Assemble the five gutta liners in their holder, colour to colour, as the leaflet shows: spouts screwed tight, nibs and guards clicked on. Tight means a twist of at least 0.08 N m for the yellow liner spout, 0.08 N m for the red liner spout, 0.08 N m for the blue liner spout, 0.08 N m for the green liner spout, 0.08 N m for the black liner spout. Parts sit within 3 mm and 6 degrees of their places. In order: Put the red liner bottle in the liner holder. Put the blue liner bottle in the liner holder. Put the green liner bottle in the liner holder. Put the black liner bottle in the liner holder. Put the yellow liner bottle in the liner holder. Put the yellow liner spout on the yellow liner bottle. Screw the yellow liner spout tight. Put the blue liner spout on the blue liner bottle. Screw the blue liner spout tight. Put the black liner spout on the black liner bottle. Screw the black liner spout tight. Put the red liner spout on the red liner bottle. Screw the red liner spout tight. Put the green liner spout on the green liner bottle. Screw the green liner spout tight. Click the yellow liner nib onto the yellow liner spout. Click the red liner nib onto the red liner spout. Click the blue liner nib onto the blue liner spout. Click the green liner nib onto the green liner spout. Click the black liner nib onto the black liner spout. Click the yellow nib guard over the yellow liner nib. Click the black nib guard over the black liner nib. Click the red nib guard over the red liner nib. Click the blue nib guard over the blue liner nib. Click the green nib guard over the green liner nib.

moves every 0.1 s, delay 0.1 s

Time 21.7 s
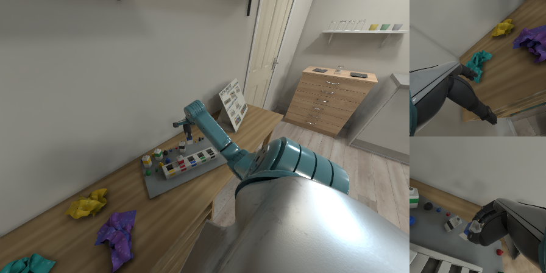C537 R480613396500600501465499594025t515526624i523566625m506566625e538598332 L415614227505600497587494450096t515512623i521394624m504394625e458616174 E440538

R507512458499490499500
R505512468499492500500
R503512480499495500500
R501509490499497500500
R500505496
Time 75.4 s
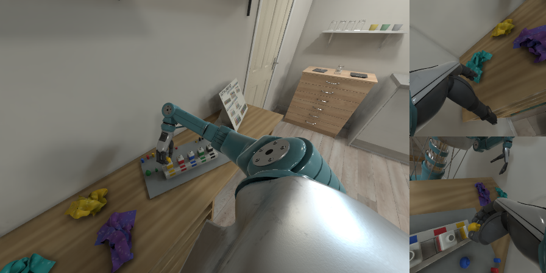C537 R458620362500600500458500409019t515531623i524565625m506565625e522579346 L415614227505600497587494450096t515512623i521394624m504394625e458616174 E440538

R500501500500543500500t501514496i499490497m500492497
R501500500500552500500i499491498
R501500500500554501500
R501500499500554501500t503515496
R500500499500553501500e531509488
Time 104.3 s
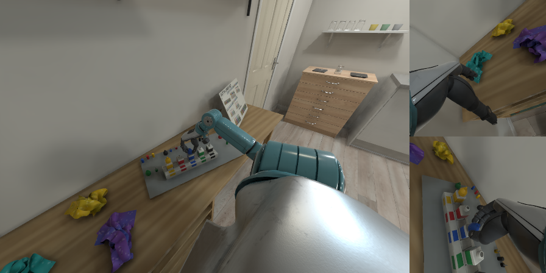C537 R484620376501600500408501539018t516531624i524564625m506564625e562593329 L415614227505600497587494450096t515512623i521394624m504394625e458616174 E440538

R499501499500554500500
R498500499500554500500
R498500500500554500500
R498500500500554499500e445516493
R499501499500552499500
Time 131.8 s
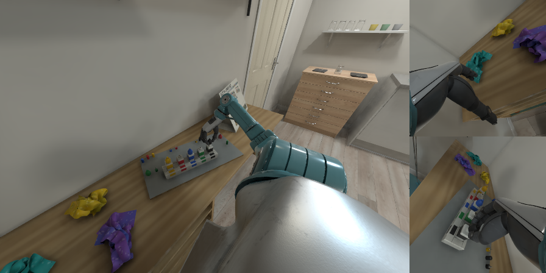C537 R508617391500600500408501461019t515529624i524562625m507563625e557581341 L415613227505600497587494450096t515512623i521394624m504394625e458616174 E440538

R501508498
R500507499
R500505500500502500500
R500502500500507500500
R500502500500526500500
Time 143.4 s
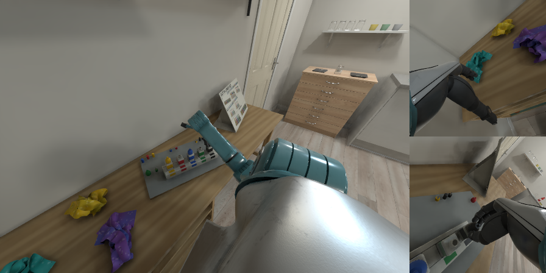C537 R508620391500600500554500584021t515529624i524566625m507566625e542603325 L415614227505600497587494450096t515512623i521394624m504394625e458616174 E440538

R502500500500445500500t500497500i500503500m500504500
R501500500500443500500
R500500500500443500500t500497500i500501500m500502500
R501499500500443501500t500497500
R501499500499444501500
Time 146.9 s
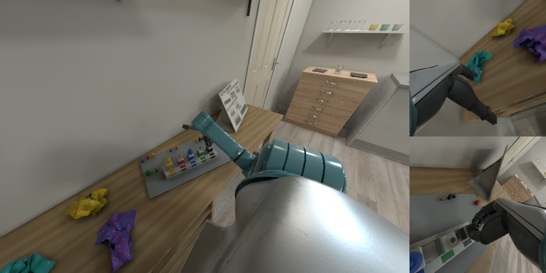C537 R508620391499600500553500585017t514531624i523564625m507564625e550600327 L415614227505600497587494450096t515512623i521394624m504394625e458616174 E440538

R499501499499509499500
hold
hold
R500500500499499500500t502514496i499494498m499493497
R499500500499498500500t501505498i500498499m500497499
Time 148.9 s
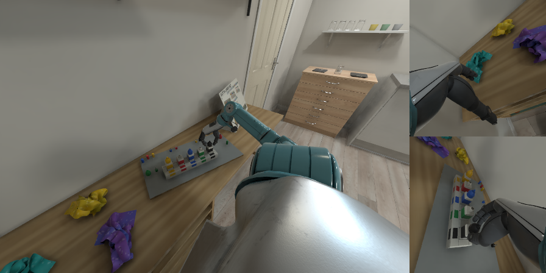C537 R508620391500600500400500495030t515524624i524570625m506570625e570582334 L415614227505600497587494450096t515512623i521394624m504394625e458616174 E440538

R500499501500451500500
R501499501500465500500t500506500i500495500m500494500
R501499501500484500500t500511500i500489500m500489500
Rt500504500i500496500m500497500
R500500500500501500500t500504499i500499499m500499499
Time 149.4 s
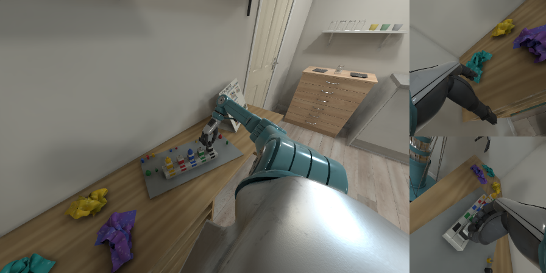C537 R508620391500600500421500439020t515529625i524564625m506564626e557572346 L415614227505600497587494450096t515512623i521394624m504394625e458616174 E440538

R500501500500504500500t501512496i499498498m500497497
R500501500500506500500t501517495i499494498m500493497
R500501499500517500500i499493498
R499501499500533500500i499492498m499492497
R500500499500546500500m499491497
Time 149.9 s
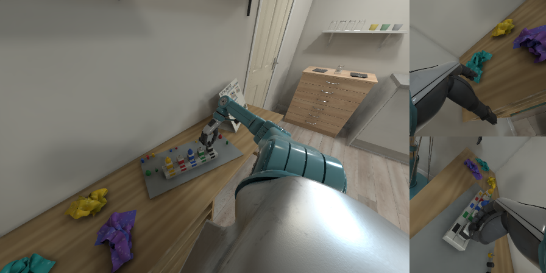C537 R508620391500600500411500455018t515532623i524564625m507565625e560573345 L415614227505600497587494450096t515512623i521394624m504394625e458616174 E440538

R501500500500551500500e530525467
R501501500500553500500t503515495
R500500500500554500500
R500500499500554500500
R499500499500554501500e501521478
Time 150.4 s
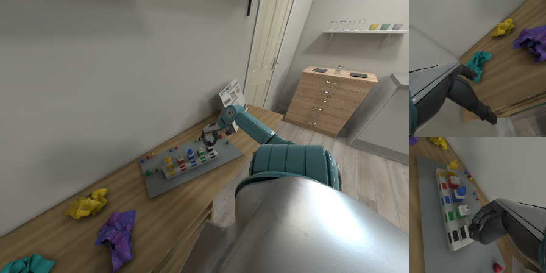C537 R509620391501600500406501535017t515531624i524564625m506564624e574583330 L415613227505600497587494450096t515512623i521394624m504394625e458616174 E440538

R499500499501554501500
R499501500500554500500
R499501500500554500500
R499500500500554500500
R499500500500554499500
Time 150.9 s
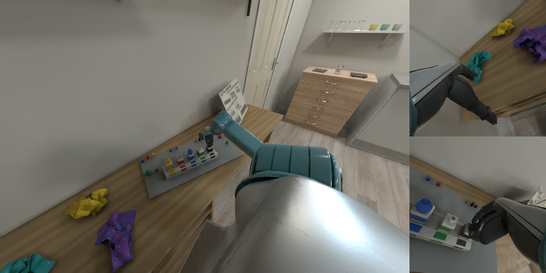C537 R508620391500600500484500599017t515531624i524564625m506564624e569594323 L415614227505600497587494450096t515512623i521394624m504394625e458616174 E440538

R499500500499554499500
R499501500499548499500
R499500500500535499500e460507507
R499500500500521499500e469507501
R499501499499509499500
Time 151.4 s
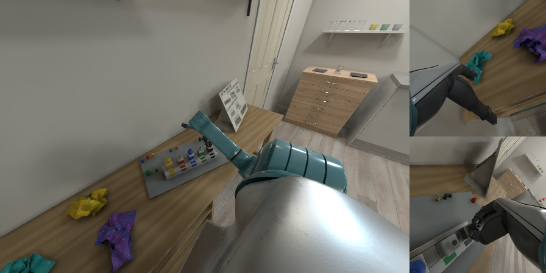C537 R508620391500600501559500581017t515531624i524564625m506564624e547600328 L415614227505600497587494450096t515512623i521394624m504394625e458616174 E440538

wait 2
R500500500500500500500
Rt502512496i499494498m500494498
Rt501505499i499498500m500498500
R500500500500498500500t500499500i500501500m500501500
R500500500500496500500t500499500i500501500m500501500
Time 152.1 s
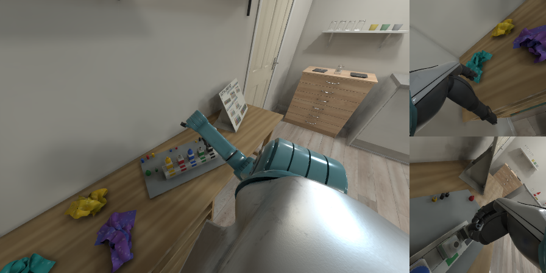C537 R508620391500600500563500578018t515531624i524564625m506564625e543601327 L415614227505600497587494450096t515512623i521394624m504394625e458616174 E440538

R500500500499492500500t500498500i500502500m500502500
R501500500499475500500t500498500i500502500m500502500
R501501500500456500500t500497500i500503500m500503500
R501500499500446500500t500498500
R501499500500444501500t500498500m500501500
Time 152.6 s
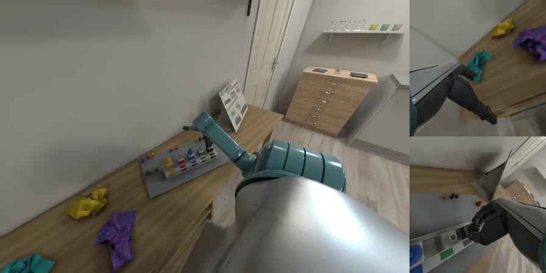C537 R508621391501600499532500595024t515528624i524567625m506568625e553601325 L415614227505600497587494450096t515512623i521394624m504394625e458616174 E440538

R501499500500443501500t500498500m500501500
R501500500500443501500t500498500i500501500
R501500500500443501500t500498500
R500499501500443501500
R500499502500444501500e505475521
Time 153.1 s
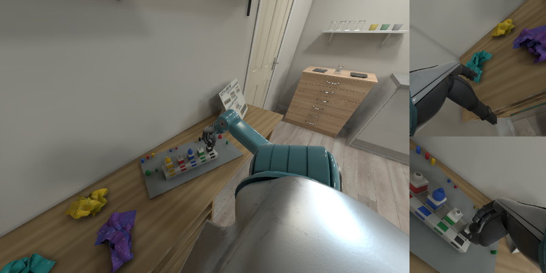C537 R508621390502600500436501577029t515525624i524569625m506569625e573591323 L415614227505600497587494450096t515512623i521394624m504394625e458616174 E440538

R500499502500444501500m501500500
R500500501500443501500
R500499501500444501500
R500499501500447500500
R500499502500452500500
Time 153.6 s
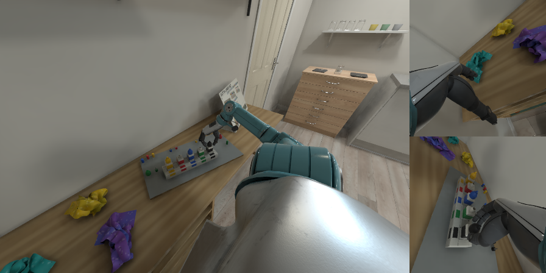C537 R508621391500600500401500487030t515525624i524569625m507569625e569578338 L415614227505600497587494450096t515512623i521394624m504394625e458616174 E440538

R501499501500463500500t500504500i500496500m500496500
R501499501500481500500t500509500i500491500m500490500
Rt500510500i500490500m500490500
R500500500t501503500i499500500m500499500
R500500500500503500500t501509497i499500499m499498498
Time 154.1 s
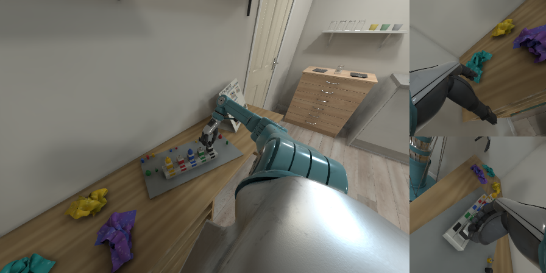C537 R508620391500600500421500439020t515529624i524563625m507564626e557571347 L415614227505600497587494450096t515512623i521394624m504394625e458616174 E440538

R500501500500505500500t502516494i498497498m499495496
R500501500500513500500i499494498
R499501499500528500500t501515496i499491498m500491497e525511484
R500500499500541500500
R501500499500548500500
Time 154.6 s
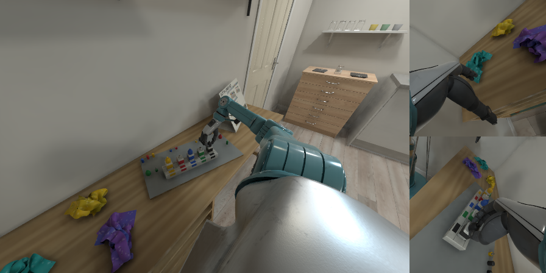C537 R508620391500600500410500457018t516532623i524565625m506565625e563573344 L415614227505600497587494450096t515512623i521394624m504394625e458616174 E440538

R501501499500552500500
R500501499500553500500e522522467
R500500499500554501500
R499501500500554501500
R499501500500554500500e496521484
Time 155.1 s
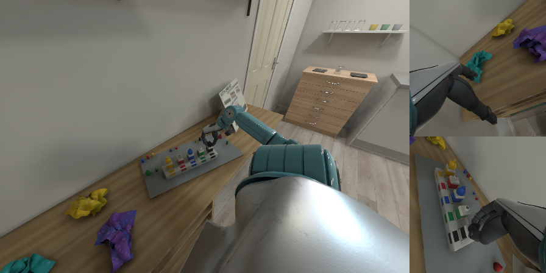C537 R509620391501600500411501545018t515531624i524563625m507564625e576583328 L415614227505600497587494450096t515512623i521394624m504394625e458616174 E440538

R499501499500554500500
R499501499500554500500
R498501500500554500500
R498501500500554499500
R498501500500554499500
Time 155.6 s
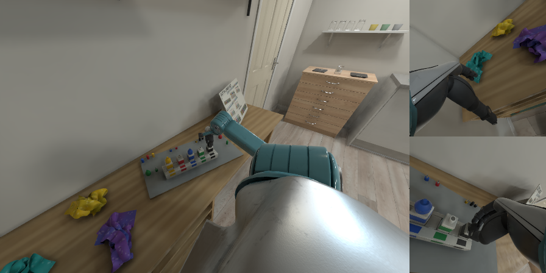C537 R508620391500600500477500597018t515531624i524563625m507564625e568593325 L415613227505600497587494450096t515512623i521394624m504394625e458616174 E440538

R499500500500552499500
R499500499499541499500
R499501499499527499500e480494514
R499501500499513499500
R500500500
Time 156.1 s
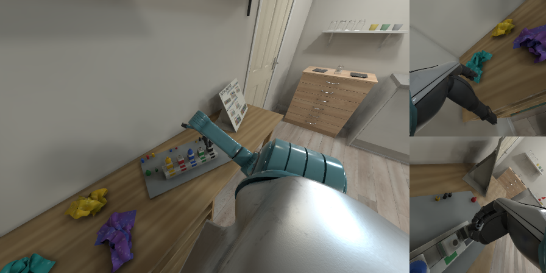C537 R508620391500600500560500580018t515531624i524563625m507564625e549597331 L415614227505600497587494450096t515512623i521394624m504394625e458616174 E440538

hold
R500500500500500500500
hold
R500500500500499500500t500508498i499496499m500496499
Rt500501500i500499500m500499500
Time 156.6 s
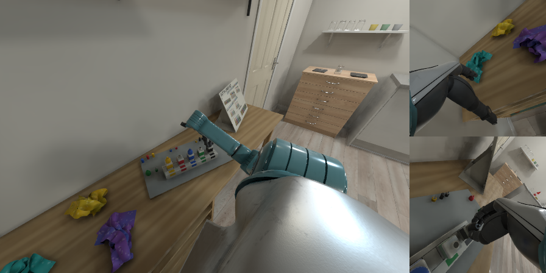C537 R508621391500600500563500577018t515531624i524563625m507564625e549596332 L415614227505600497587494450096t515512623i521394624m504394625e458616174 E440538

R500500500500497500500t500499500i500501500m500501500
R500500499500494500500t500499500i500502500m500502500
R500501499500482500500t500498500i500503500m500502500
R501501500500464500500t500498500i500503500m500503500e538491493
R501500500500450500500t500496500i500503500m500504500
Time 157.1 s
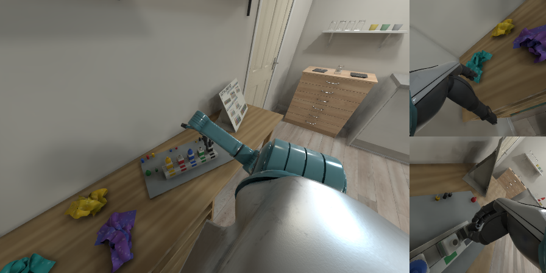C537 R508621391500600500553500585022t515529624i524566625m507566625e553596331 L415614227505600497587494450096t515512623i521394624m504394625e458616174 E440538

R501499500500444500500m500503500
R500499500500443501500
R500500500500443501500t500498500i500501500
R501499501500444501500
R502499501500445501500
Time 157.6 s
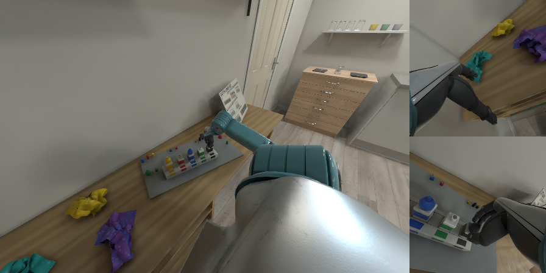C537 R508621390501600500461501592030t515525624i524569625m507570625e575587326 L415613227505600497587494450096t515512623i521394624m504394625e458616174 E440538

R501499502500446501500
R500500502500446501500
R500500502500446501500e484483526
R500500501500445500500
R500499501500446500500
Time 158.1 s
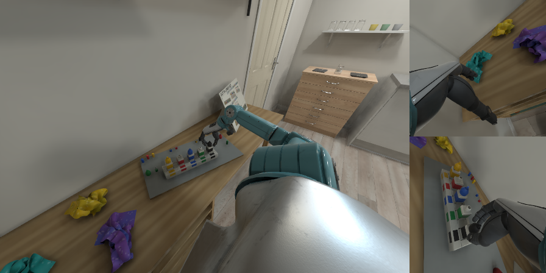C537 R508621391501600500402501519031t515524624i524569625m507570625e576575334 L415613227505600497587494450096t515512623i521394624m504394625e458616174 E440538

R500498501500453500500
R500499501500460501500
R500499501500468500500t500505500i500496500m500495500
R500499501500482500500i500495500
Rt500505500i500495500m500494500
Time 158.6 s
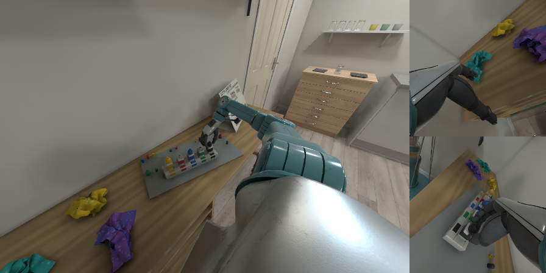C537 R508620391500600500418500443029t515524624i524569625m507569626e560567347 L415613227505600497587494450096t515512623i521394624m504394625e458616174 E440538

Rt500504500i500496500m500496500
R500500500500503500500t501505499m500497499
R500500500500505500500t501511497i499496499m499495498
R500500499500512500500t501513496i499495498m499494497e511505494
R499501499500524500500e521511485
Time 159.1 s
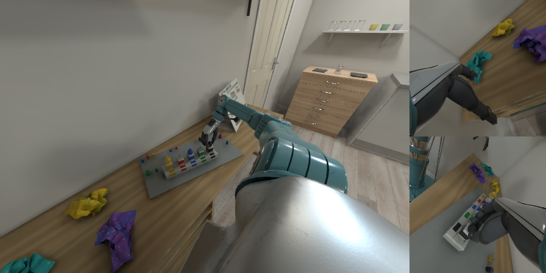C537 R509620391500600500419500442019t515530624i524564626m507564626e560567347 L415613227505600497587494450096t515512623i521394624m504394625e458616174 E440538

R500501499500535500500t501512497i499493498m500493497
R501501500500543500500e532517473
R501500500500548500500t502514496i499493498m500492497
R500500500500552500500t503517495i498492498m500491497
R500500499500554500500t503518495
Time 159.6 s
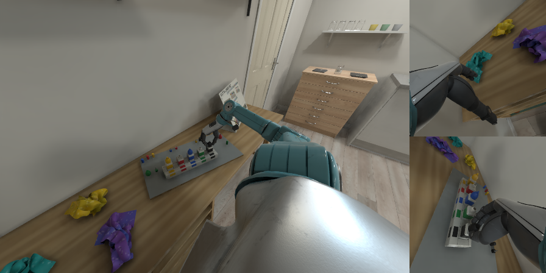C537 R508621391501600500400501501018t514530624i524563625m506564625e573575336 L415614227505600497587494450096t515512623i521394624m504394625e458616174 E440538

R500500499500554500500e513517476
R499501499500554501500t502516495
R499501499500554501500t502514496i499492498
R499501499500554500500t502512496i499494498m499493497
R499501500500554499500t502511497m499493498
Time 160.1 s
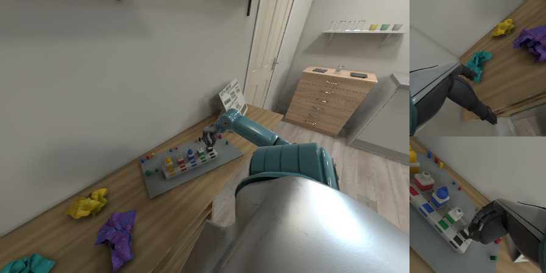C537 R508621391500600500444500583017t514531624i524563625m507564625e578583326 L415614227505600497587494450096t515512623i521394624m504394625e458616174 E440538

R498501500500554499500t502510497i499495498m500494498e467514514
R499501500500554500500i499496499m500494498
R500501500499555500500t505510497e455511519
R500500500499546499500t507511497m499492497
R499500499499533498500
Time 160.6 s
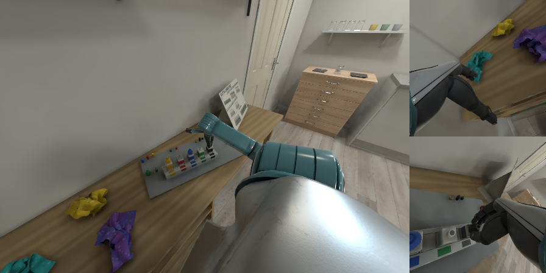C537 R508621391499600500535500594018t510531624i524562625m507565626e561591331 L415614227505600497587494450096t515512623i521394624m504394625e458616174 E440538

R500500499499519499500
Rt506513497m499489496
Ri499497499
hold
hold
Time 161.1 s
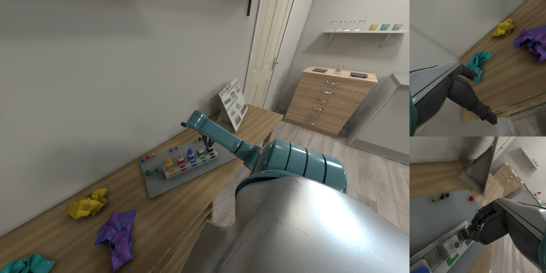C537 R508620391500600500563500578017t513531624i524561625m506566626e552593334 L415613227505600497587494450096t515512623i521394624m504394625e458616174 E440538

R501501499t503509497i500498499m500492497
R501502499t500502499i500499500m500498499
Rt498499500i500501500m500501500
Rt499498500i500502500m500502500
Rt499498500i500503500m500502500
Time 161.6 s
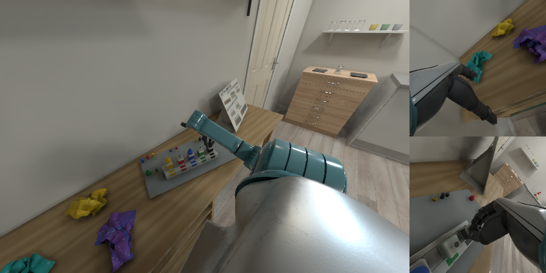C537 R508621391500600500563500578018t515530624i524560625m506566626e552593334 L415613227505600497587494450096t515512623i521394624m504394625e458616174 E440538

Rt499498500i500503500m500503500
Rt500495500i500506501m500504500
Ri500506500m500502499
R500494501t501497500i500505500e504491506
R500486502i500503500e512475516
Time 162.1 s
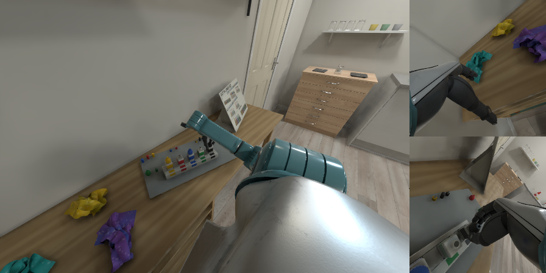C537 R508621391500600499563501578029t514525624i524567625m506571626e552593334 L415613227505600497587494450096t515512623i521394624m504394625e458616174 E440538

R503478507500499500500t501498500i500503500m500501500e514470519
R507474513500497500500e510476515
R509480520500492500500i500501500e512483508
R512491525500486500500
R513500528500482500500
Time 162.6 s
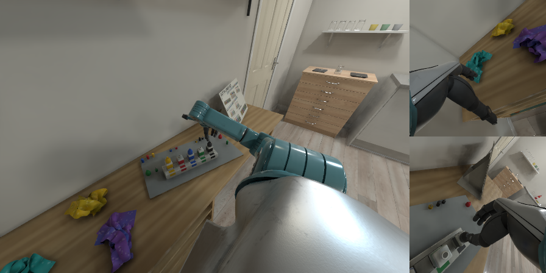C537 R510611396500600500559500581033t515523624i524571625m506571625e557581341 L415614227505600497587494450096t515512623i521394624m504394625e458616174 E440538

R513505528500481500500
R513507527500481501500
R514507527501481501500
R514507527501481500500
R513508527501481500500
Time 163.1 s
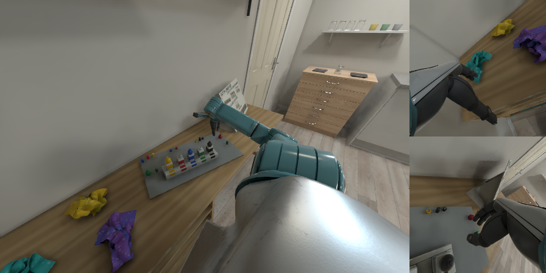C537 R516613408500600499532501595034t515522624i524571625m506571625e565577340 L415613227505600497587494450096t515512623i521394624m504394625e458616174 E440538

R513508528501481500500
R513509527500482500500
R513511526500482500500
R512514525500482500500
R510519522501485501500
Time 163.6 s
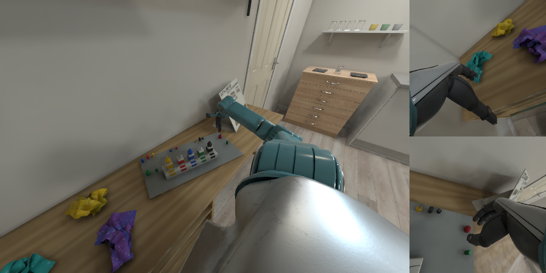C537 R524618424501600499496501600034t515522624i524571625m506571625e567574341 L415613227505600497587494450096t515512623i521394624m504394625e458616174 E440538

R508523518501489501500
R505523511501494500500
R502519506
R501512502
R501506500
